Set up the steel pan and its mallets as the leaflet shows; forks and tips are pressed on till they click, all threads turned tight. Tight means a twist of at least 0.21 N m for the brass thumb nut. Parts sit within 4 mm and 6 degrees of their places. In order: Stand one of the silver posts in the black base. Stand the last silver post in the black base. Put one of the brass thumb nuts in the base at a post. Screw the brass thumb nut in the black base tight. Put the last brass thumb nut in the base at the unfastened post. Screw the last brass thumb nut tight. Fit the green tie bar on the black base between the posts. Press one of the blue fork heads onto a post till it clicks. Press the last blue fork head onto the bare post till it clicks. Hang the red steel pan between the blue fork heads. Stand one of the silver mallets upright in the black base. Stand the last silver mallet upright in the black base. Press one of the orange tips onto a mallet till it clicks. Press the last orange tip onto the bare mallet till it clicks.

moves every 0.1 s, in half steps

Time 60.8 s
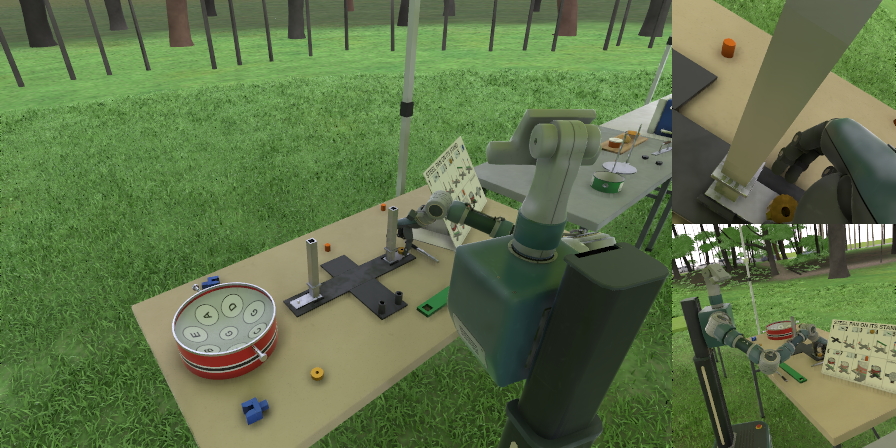C531 R547696534484598486436500577037t514519625i524571626m506571625r490540566l479539559e642665483

R515500450t507509500
R541500477t501502500
R544498513t499500500
R545500536t498498500
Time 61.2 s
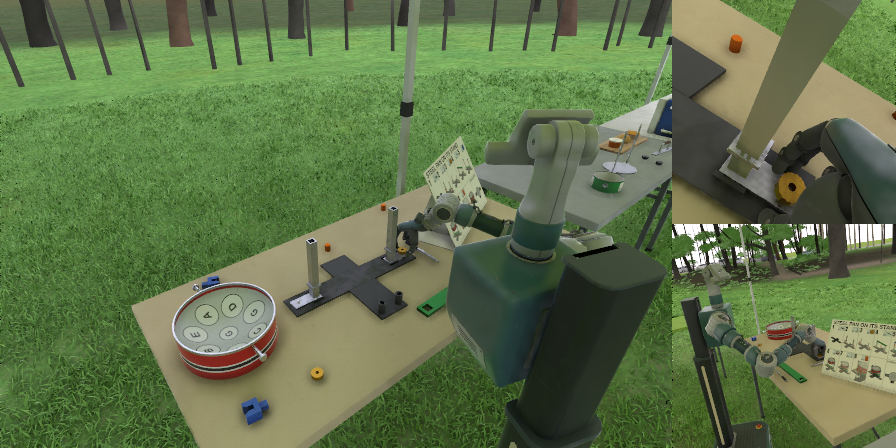C531 R553696532483598487436499576037t516523625i524572626m507578626r490540566l479539559e648666480

R544500540m499492499
R513500540t499499500m499492498
R474500539i499493499m500497500
R453500513m500501500
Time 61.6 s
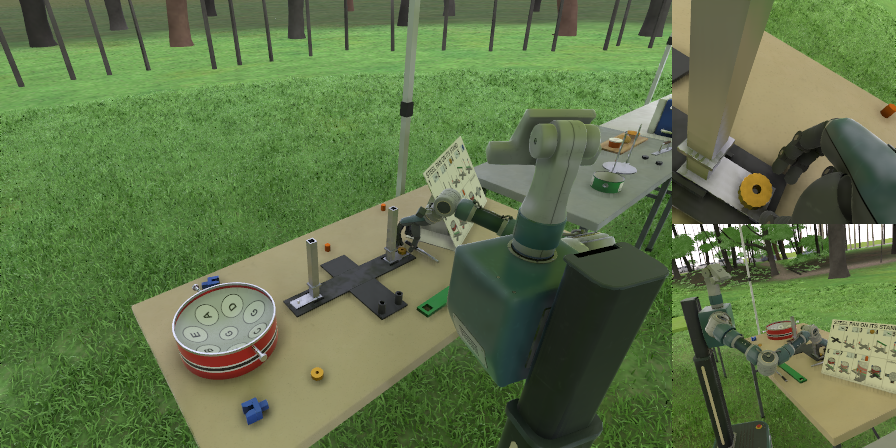C531 R554697540483598486436500577034t515522625i524571625m506570625r490540566l479539559e647664482

R459498483i500499500
R463498468m500501500
R462500464t507504500i500501500
R483500452t509508500
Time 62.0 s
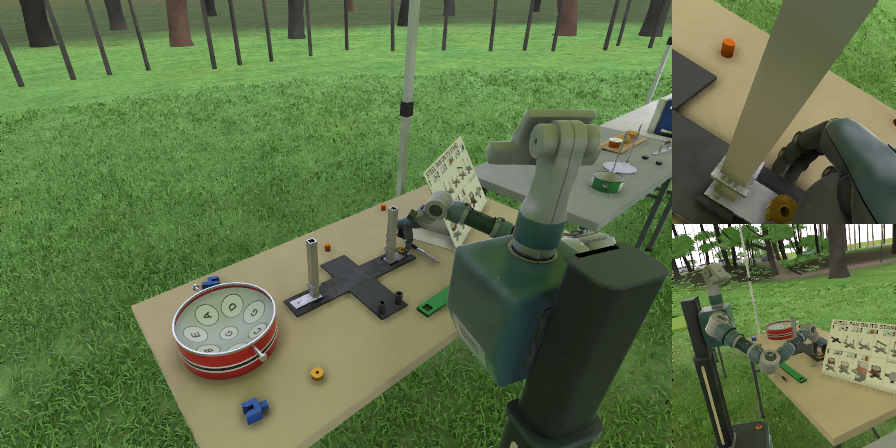C531 R547696534484598486436500577038t514519625i524571625m506571625r490540566l479539559e642666483

R515500450t506510499
R541498477t501503500
R544498513t499500500e534486496
R545500534t498498500
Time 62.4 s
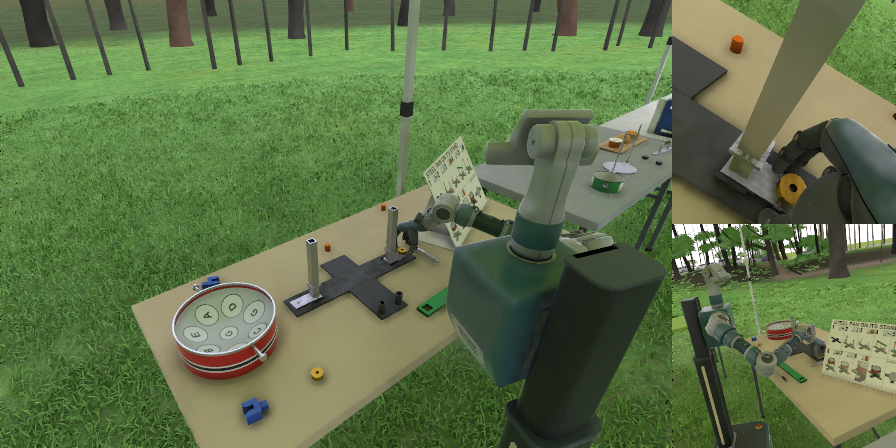C531 R553696532483598487435499576037t516524624i524572625m508578627r490540566l479539559e648666480

R545502542m498492498
R513502540m499492498
R474502539i498494499m500498499
R451498513m500501500
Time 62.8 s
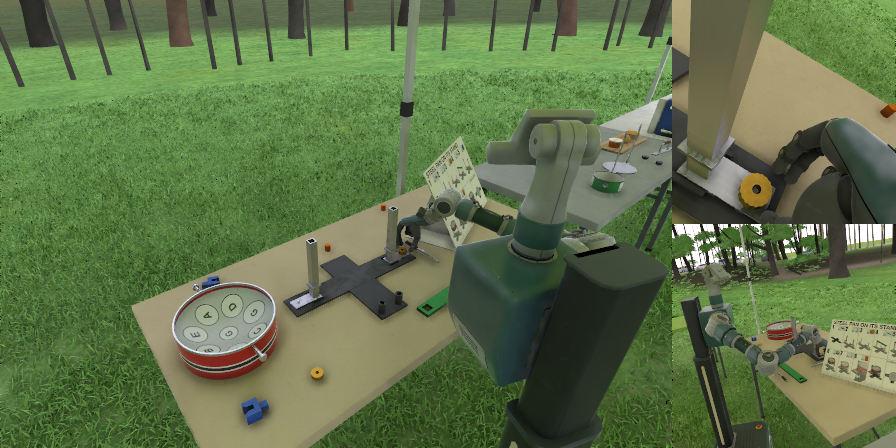C531 R554696540483598486436500577034t515522624i524571625m506570625r490540566l479539559e647664482

R459498483i500499500
R463498468
R462500464t507503501
R476500463t513505501
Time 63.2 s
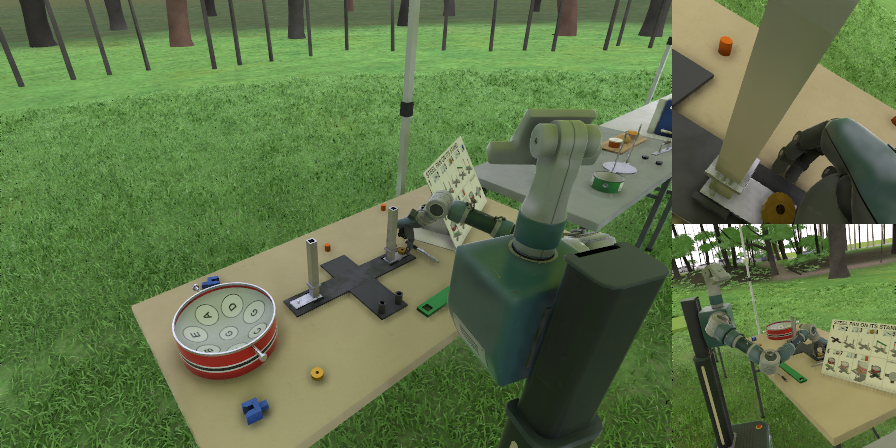C531 R548696535484598486436500577040t510516625i524571625m506571625r490540566l479539559e643665483

R500500469t513510500
R525500492503492497500t504505499
R529500509505478495500t499500500
R519500515505460497500t497499500
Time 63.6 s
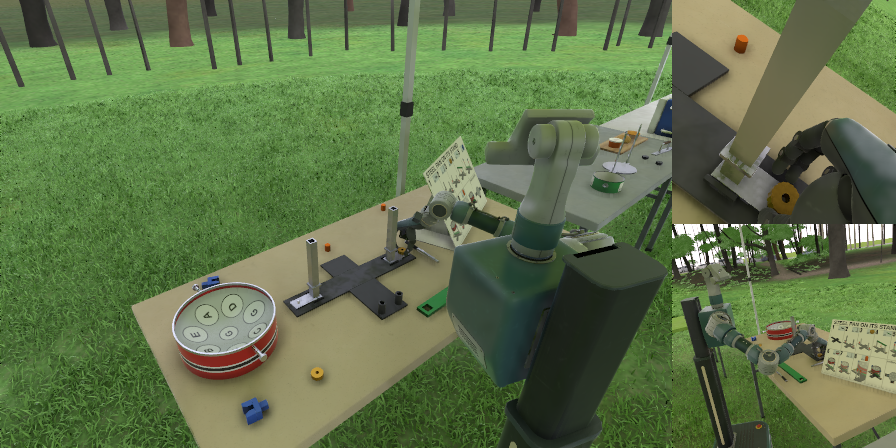C531 R552697534487598487428500569033t517523624i524571625m506571625r490540566l479539559e645665482

R508502508500446498500
R501500504500442500500
R498498501500446500500t499499500
R499498498500464500500
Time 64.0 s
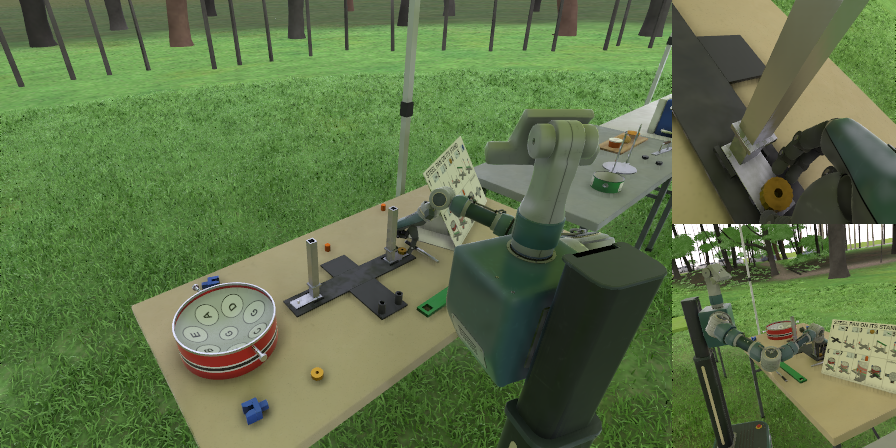C531 R552697535494598483407500537034t515523624i524571625m506571625r490540566l479539559e642662485

hold
hold
hold
R499500498
hold
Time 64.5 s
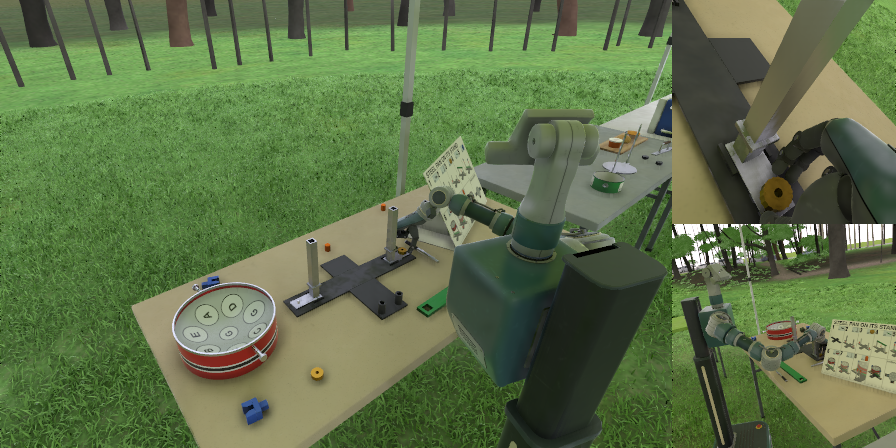C531 R552697535494598483406500535034t515522624i524571625m506571625r490540566l479539559e641661485

R499502498
R499502498
R499502498
hold
hold
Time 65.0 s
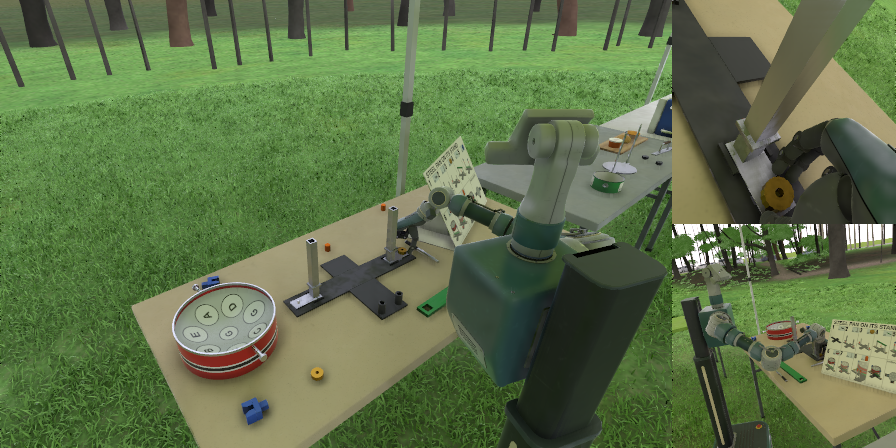C531 R552697535494598483406500535034t515522624i524571625m506571625r490540566l479539559e641661485

Rt500502500i500498500m500498500
Rt500505500i500495500m500496500
hold
Rt500504500i500495500m500496500
Rt500499500i500495500m500496500
Ri499500500m500496500
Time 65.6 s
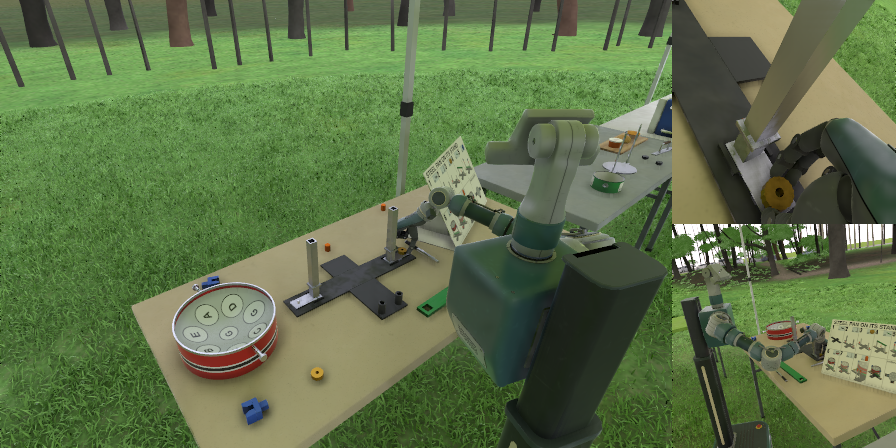C531 R552697535494598483406500535026t515525625i524565626m506566625r490540566l479539559e641661485

Rm500499501
Rt501513497i499494498m500497498r500500499l500500499
Rt502524493i499488496m500491496r500500497l501500497
Rt502520495i499490498m500492497
R499498498500504500500t502520495i499489497m500492497r500500497l501501497
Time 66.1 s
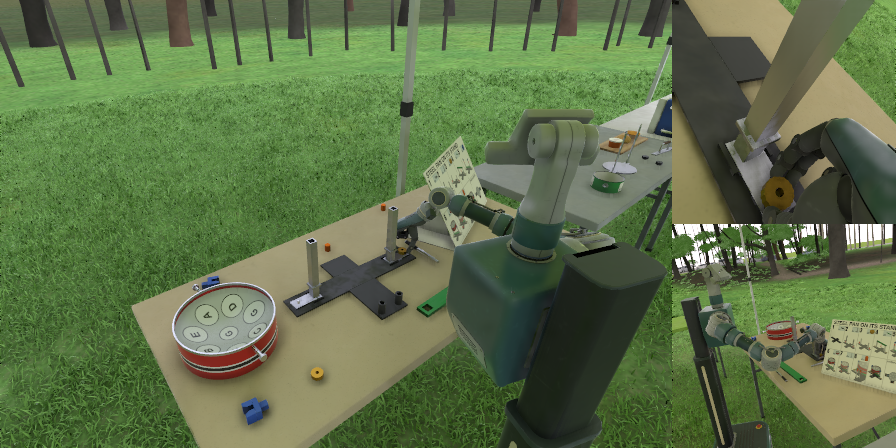C531 R552697535494598483406500535023t514527624i524565625m506565625r490540564l479539557e641662485

R500498498502522500500t503521494i498488497m500491497r500500497l501501497
R500498498502542500500r500500497
R500498498502552500500r500500497l500500498
R500498498500554500500m499490496r500500497l500500498
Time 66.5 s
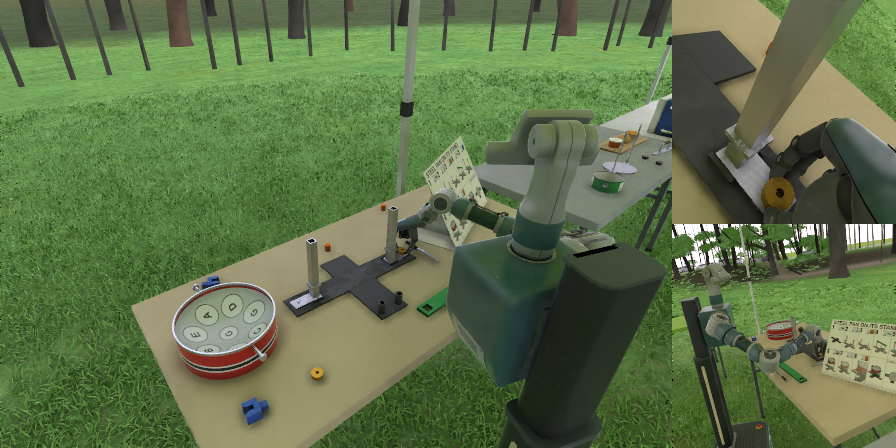C531 R552697535490598486417500556023t513527624i524564625m507565625r491540561l479540554e645663483

R500498498500554500500t506524492i498488496m499488495l500500498
R500498498500556498500t508527491i498487495m499487494r500501498l500501498
R500498498500556498500t510529489i498486495m499485493
R500498498500556500500r499501498e491512496
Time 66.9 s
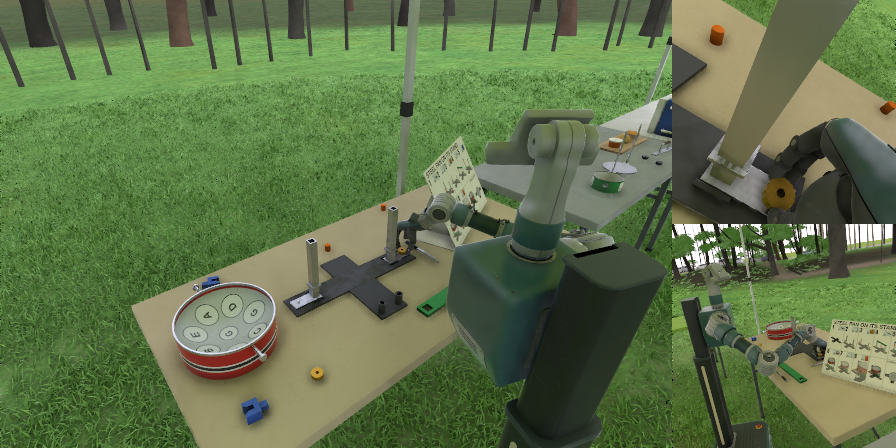C531 R552697534486599490445500583021t510528624i525562625m506565625r491540558l479541552e645666481

R500498498502556500500t512529489r499501499l500501499
R499498498502552500500
R499498498500534500500
Rt515528489i496486495r500502499
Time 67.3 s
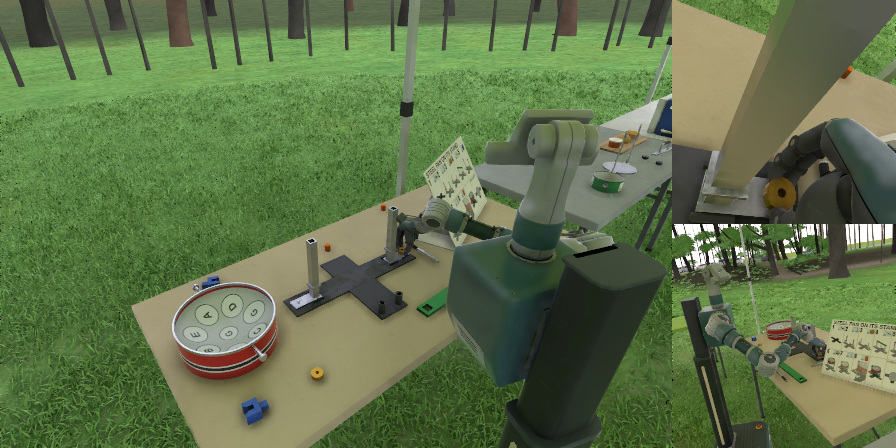C531 R552697534483598496475499597020t508529623i525562625m506566625r490541557l478542551e642669481

hold
Rt517528489
Rt513522493i497490496m499488495
Rt505508499i499496499m500496499
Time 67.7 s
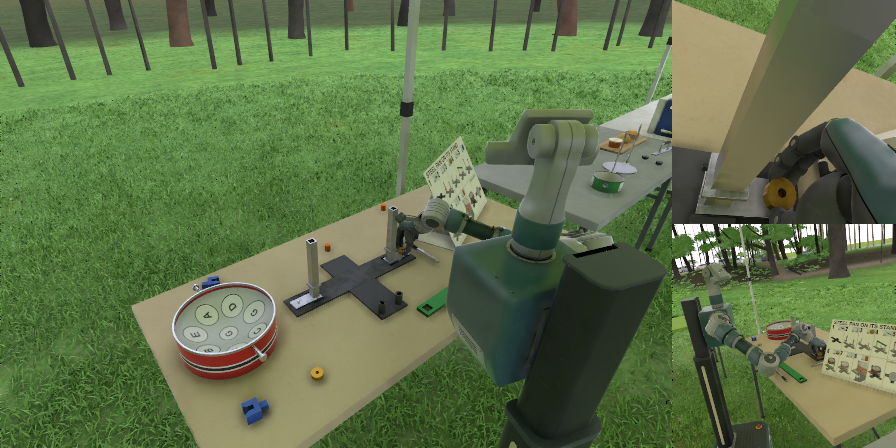C531 R552697534483598496475500597020t509529623i525562625m506566625r490543556l478542551e642669481

Rt499500500i500501500m500501500r500499500
Rt500499500i500501500
Rt500499500i500502500m500502500
Rt501498500i500502500m500502500
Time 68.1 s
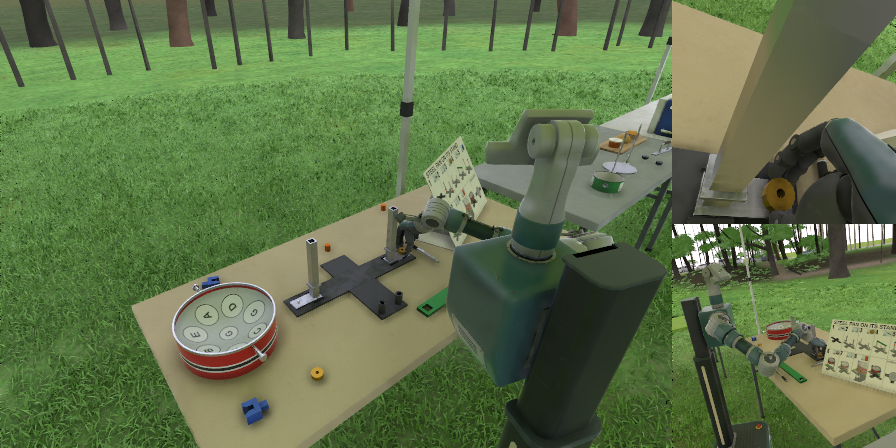C531 R552697535483598496476500597025t508527624i525564625m506568625r490542556l478542551e642669481

Rt502495500i500507500m500505500r500500502l500499501
Rt505494500i499508500r500500504
R499498498t505496501i499506500m500502500r500499503l500498505
Rt504499501i499502500r500499506l500499504
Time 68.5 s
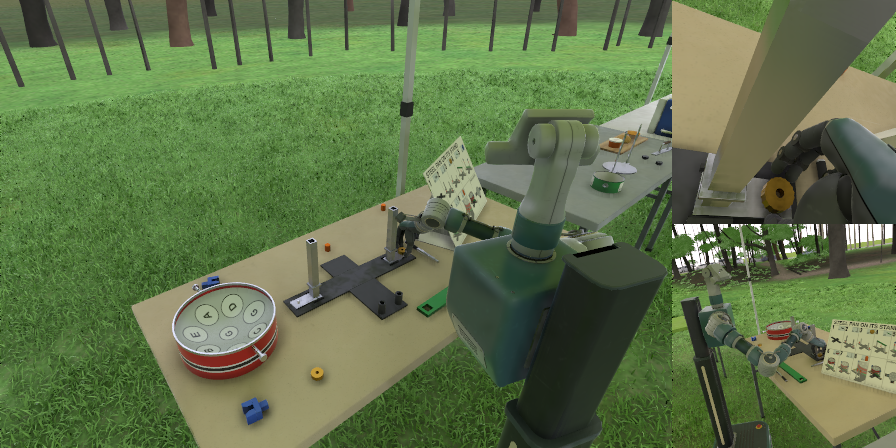C531 R552697535483598496476500597036t512521624i525572625m506572625r490541559l478540553e642669481

R499498498500496500500t503501501
R499500498500474498500t502501500r500499504l501500504
R498500500500448498500r500500502l501499504
R498500500500426500500r500500502l501499503e530464512
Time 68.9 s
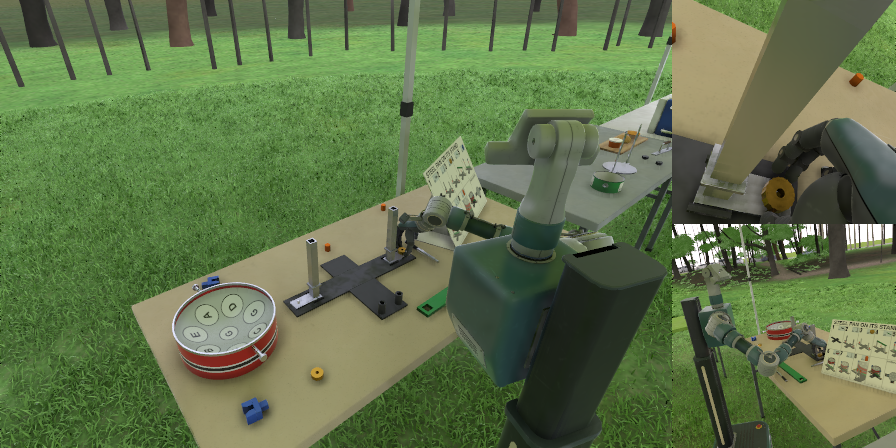C531 R552697535485599493459500591035t515522624i524572625m506572625r490540564l479539558e644667481

R498500500500412502500
R500498502500408502500
R498498501500410502500
R496496501500434502500
